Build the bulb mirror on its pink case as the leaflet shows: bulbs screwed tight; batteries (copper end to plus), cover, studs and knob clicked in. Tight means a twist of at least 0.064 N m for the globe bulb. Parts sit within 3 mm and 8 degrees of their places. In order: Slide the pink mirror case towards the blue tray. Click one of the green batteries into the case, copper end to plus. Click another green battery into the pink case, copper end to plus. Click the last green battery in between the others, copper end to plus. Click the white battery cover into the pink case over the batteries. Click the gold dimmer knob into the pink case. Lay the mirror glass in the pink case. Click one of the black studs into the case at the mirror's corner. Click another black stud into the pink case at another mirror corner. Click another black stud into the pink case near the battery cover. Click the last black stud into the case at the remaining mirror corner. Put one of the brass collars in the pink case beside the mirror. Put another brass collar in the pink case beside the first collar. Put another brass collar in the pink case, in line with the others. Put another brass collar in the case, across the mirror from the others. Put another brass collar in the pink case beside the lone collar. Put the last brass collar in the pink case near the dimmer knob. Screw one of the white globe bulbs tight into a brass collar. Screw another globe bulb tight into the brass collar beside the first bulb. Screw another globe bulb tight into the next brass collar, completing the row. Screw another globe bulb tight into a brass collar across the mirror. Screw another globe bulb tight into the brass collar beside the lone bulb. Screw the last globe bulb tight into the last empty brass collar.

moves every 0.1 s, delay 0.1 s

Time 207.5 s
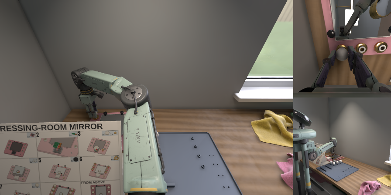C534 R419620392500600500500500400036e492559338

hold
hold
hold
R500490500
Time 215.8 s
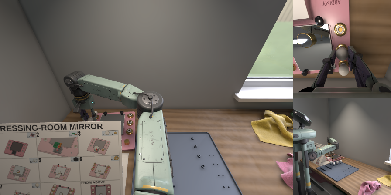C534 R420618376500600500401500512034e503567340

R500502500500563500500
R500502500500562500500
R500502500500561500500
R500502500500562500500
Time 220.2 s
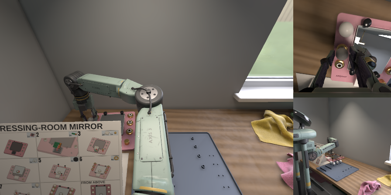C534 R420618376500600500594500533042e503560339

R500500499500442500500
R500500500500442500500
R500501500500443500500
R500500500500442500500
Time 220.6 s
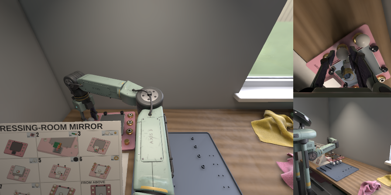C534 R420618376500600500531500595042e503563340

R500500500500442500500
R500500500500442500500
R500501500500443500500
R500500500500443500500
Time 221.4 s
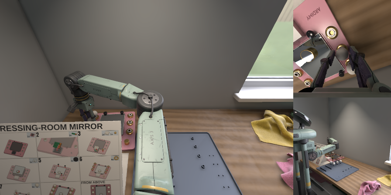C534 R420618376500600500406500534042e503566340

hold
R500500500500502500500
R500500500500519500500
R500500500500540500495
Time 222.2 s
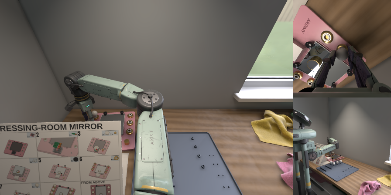C534 R420618376500600500443500582034e503565340

R500500500500558500500
R500500500500558500500
R500500500500558500500
R500500500500557500500
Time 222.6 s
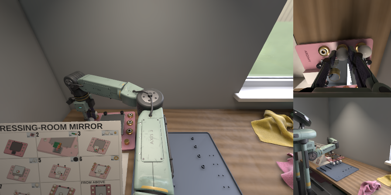C534 R420618376500600500513500599034e503563340

R500500500500557500500
R500500500500558500500
R500500500499558500500
R500500500499558500500
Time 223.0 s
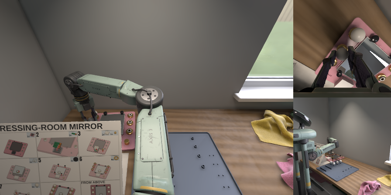C534 R420618376500600500587500549034e503560339

R500500500500557500500
R500500500500557500500
R500500500500556500500
R500500500500557500500
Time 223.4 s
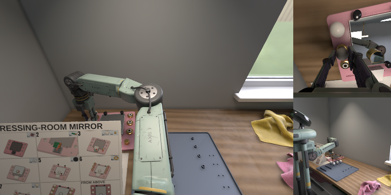C534 R420618376500600500595500470034e502557338

R500500500500558500500e499495499
R500500500500558500500
R500500500500557500500
R500500500500557500510
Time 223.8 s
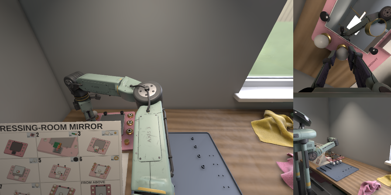C534 R420619376500600500552500415034e502555338

R500500500500539500508
hold
R500500500500503500500
R500500500500499500500
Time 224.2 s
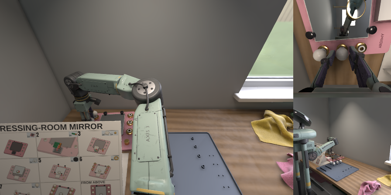C534 R420619376500600500499500400042e502552337

R500500500500482500500
R501500500500459500500
R501500500500446500500
R500500500500442500500
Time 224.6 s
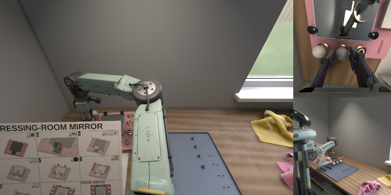C534 R420619376500600500525500403042e502554337

R500501500500442500500
R499500500500443500500
R500500500500443500500
R500500500500442500500
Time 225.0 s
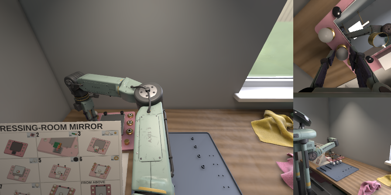C534 R420619376500600500592500462042e503558338

R500500500500442500500
R500500500500442500500
R500500500500444500500
R500501500500443500500
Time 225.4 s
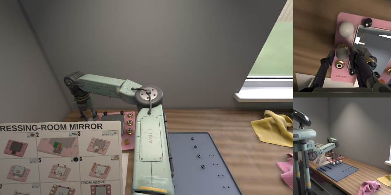C534 R420619376500600500590500543042e503561339

R500500500500443500500
R500500500500442500500
R500500500500442500500
R500500500500443500500
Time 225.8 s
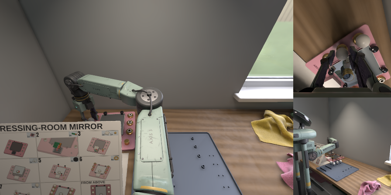C534 R420619376500600500530500595042e503563340

R500500500500442500500
R500500500500442500500
R500500500500442500500
R500500500500443500500
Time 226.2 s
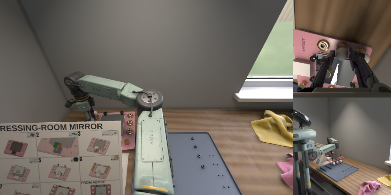C534 R420619376500600500459500591042e503565340

R500500500500442500500
R500500500500444500500
R500500500500461500500
R500500500500483500500
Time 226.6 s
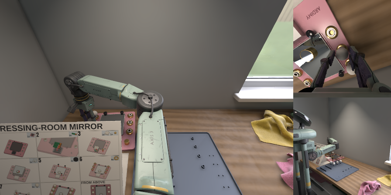C534 R420619376500600500403500525042e503567340

hold
hold
R500500500500500500489
hold
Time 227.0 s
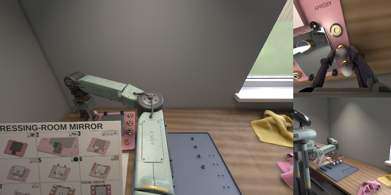C534 R420619376500600500402500519042e503567340

hold
hold
R500500500500502500500
R500500500500519500495
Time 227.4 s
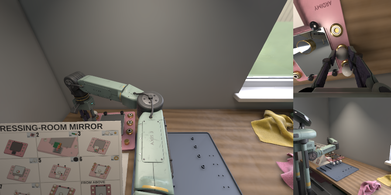C534 R420619376500600500402500519034e503567340

R500500500500540500500
R500500500500553500500
R500500500500557500500e499499500
R500500500500557500500
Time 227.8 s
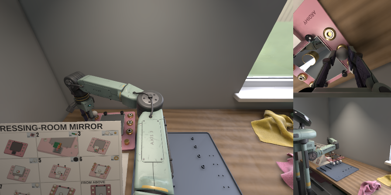C534 R420619376500600500422500562034e503566340

R500500500500557500500
R500500500500557500500
R500500500500557500500
R500500500500557500500
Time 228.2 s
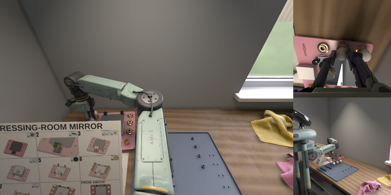C534 R420619376500600500492500600034e503564340

R500500500500558500500
R500500500500557500500
R500500500500557500500
R500500500500557500500
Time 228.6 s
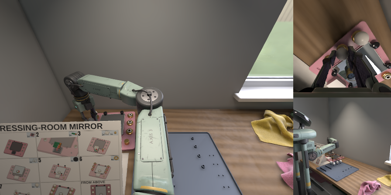C534 R420619376500600500568500573034e503562339

R500500500500558500500
R500500500500557500500
R500500500500557500500
R500500500500557500500
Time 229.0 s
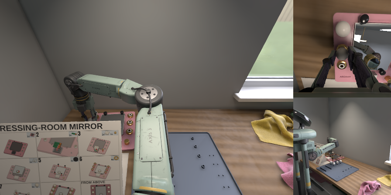C534 R420619376500600500600500500034e503559339

R500500500500558500500
R500500500500557500500e499495499
R501500500500557500500
R501500500500558500500
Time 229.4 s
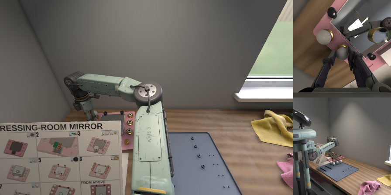C534 R420619376500600500568500427034e502556338

R501500500500556500510
R500500500500538500508
R500500500500517500500
hold
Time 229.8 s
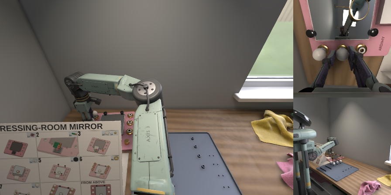C534 R420619376500600500502500400039e502553337

R500500500500498500500
R500500500500480500500
R500500500500458500500
R500500500500444500500
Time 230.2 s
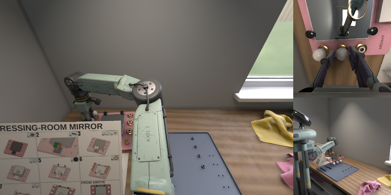C534 R420619376500600500518500402042e502554337

R500500500500441500500
R500500500500441500500
R500500500500439500500
R500501500500440500500
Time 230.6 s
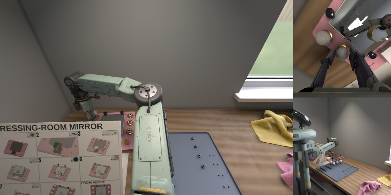C534 R420619376500600500579500439042e502557338

R500500500500441500500
R500500500500440500500
R500500500500439500500
R500500500500440500500
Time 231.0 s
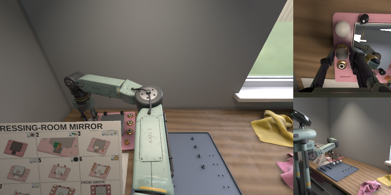C534 R420619376500600500595500531042e503561339

R500500500500440500500
R500500500500441500500
R500500500500441500500
R500500500500440500500
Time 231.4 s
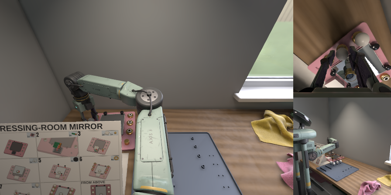C534 R420619376500600500538500592042e503563340

R500500500500440500500
R500501500500441500500
R500500500500440500500
R500500500500440500500
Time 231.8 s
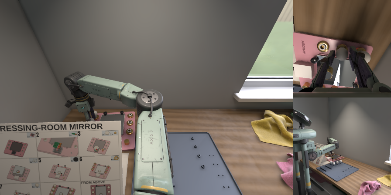C534 R420619376500600500465500594042e503565340

R500500500500440500500
R500501500500439500500
R500500500500441500489
R500500500500459500500
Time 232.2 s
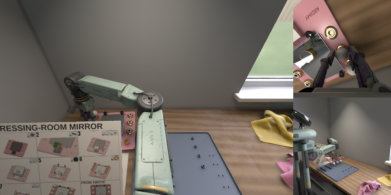C534 R420619376500600500406500534042e503567340

R500500500500482500500
R500500500
R500500500500501500500
R500500500500519500495
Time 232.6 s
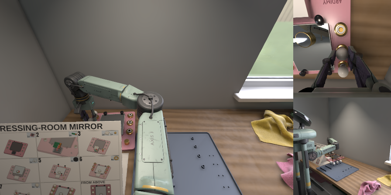C534 R420619376500600500400500498034e503568340

R500500500500541500500
R500500500500553500500
R500500500500556500500e500499500
R500500500500556500500
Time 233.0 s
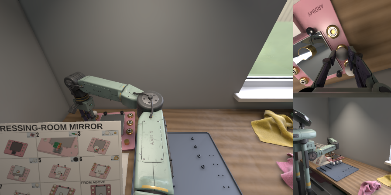C534 R420619376500600500411500545034e503566340

R500500500500557500500
R500500500500557500500
R500500500500557500500
R500500500500558500500
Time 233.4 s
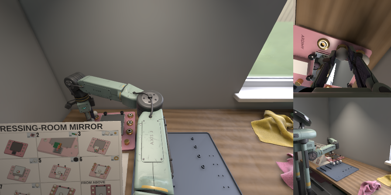C534 R420619376500600500471500596034e503566340

R500500500500557500500
R500500500500558500500
R500500500500557500500
R500500500500558500500
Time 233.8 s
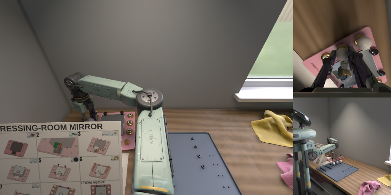C534 R420620376500600500551500586034e503563340

R500500500500558500500
R500500500500557500500
R500500500500557500500
R500500500500557500500
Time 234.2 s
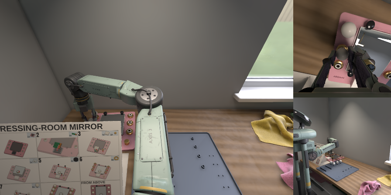C534 R420620376500600500599500512034e503560339

R500500500500558500500
R500500500500557500500e499496499
R500500500500557500500
R500500500500557500500
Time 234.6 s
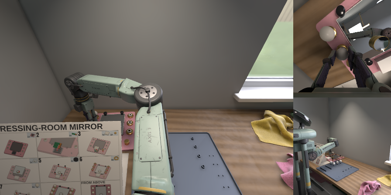C534 R420620376500600500582500443034e503558338

R500500500500556500500
R500500500500539500500
R500500500500518500500
hold
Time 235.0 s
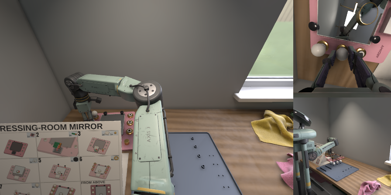C534 R420620376500600500523500403035e502555338

hold
R500500500500501500510
hold
hold
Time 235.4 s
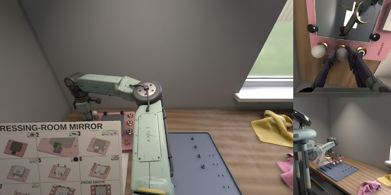C534 R420620376500600500520500402038e502555338

hold
hold
hold
R500489500500498500500
R503477499500495500500
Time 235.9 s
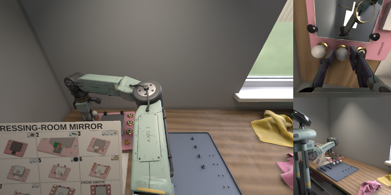C534 R420620376500600500519500402044e502555338

R514469497500483500500
R527470494500469500500
R537478492500458500500
R541488490500453500500
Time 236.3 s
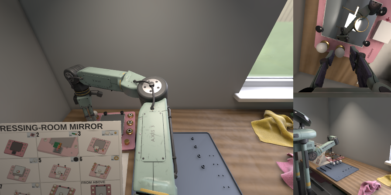C534 R426609374500600500542500409044e508550336

R548495488499451500500
R555498487499451500500
R561499486499450499500e557512484
R563500485500450499500e556515481
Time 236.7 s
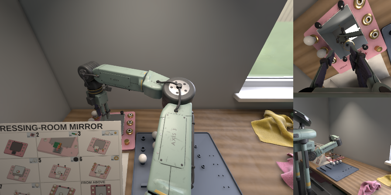C534 R445605370499600500590501457044e527550332

R562501485499451499500
R563501485499450500500
R562501486499451500500
R562501486499451499500e546506463
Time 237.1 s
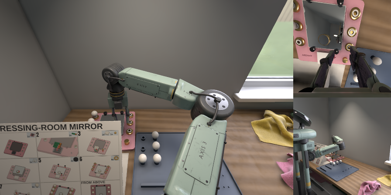C534 R474605363499600501593501536044e556559319

R559502486499451499500e541504462
R554502487500452499500e535502462
R548506489500453499500e530503464
R542509490499458499500e524508470
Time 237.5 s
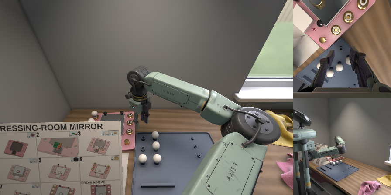C534 R496606358500600501556500583044e569560307

R533515492499474500500
R524519494
R514515497
hold
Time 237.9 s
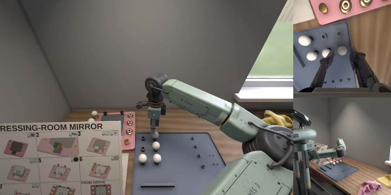C534 R510611355499600500519500598044e578565295

hold
hold
hold
R500513501
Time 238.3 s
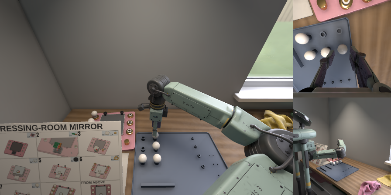C534 R511613354500600500519500598045e578566295

R501525501
R501526501
R500518500500500500487
R499508500
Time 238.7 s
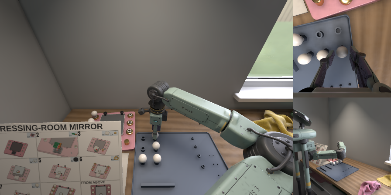C534 R512620355500600500519500598044e579569295

R500503500
hold
hold
R500500500500500500495
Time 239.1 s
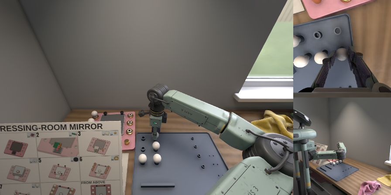C534 R512622355500600500519500598035e579570295

hold
hold
R499488500500497500500
R497476500500491500500
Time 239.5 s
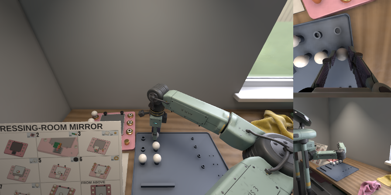C534 R512622355500600500519500598034e579570295

R487466501500477500500
R474465501500463500500e484474517
R464473502500454499500e479474523
R460484502500453500500
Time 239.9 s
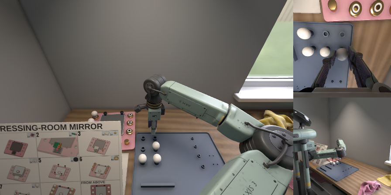C534 R506610355500600500488500599034e575563299

R452492503500451500500
R447496504500452500500e468494535
R442498503500452500500e462488535
R439499503500452501500e457494536
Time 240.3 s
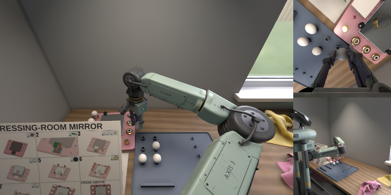C534 R484605356501600500422501562034e559558316

R438500504500452501500
R438501504500452501500
R439500504501453501500
R439500503501452501500
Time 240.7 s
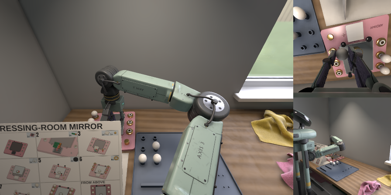C534 R458605358500600499400500497034e539560330

R442501503501452501500
R447503503501453501500
R453506503501454501500
R459509503500460500500
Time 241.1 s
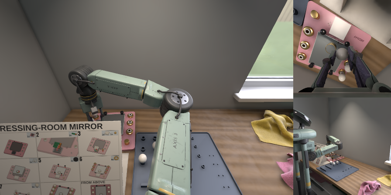C534 R437606359500600500419500441034e523562337

R469515502500476500500
R476519502
R487515501501499501500
hold
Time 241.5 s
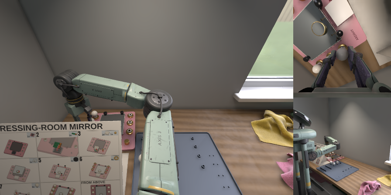C534 R423611359501600499448500415034e509566340

hold
hold
hold
R501505500500493500500
